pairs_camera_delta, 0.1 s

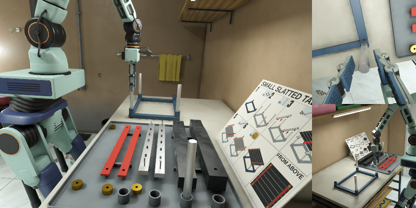R -120 -92 969, -5 96 29, -1 29 -96, 42. Base. Camera 362, 5 -96 -28

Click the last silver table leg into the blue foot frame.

position x=+1 y=-13 z=-4 rotation rx=+0.0 ry=+0.1 rz=+0.0 | base forward=+0 left=+0 turn_left=+0.0
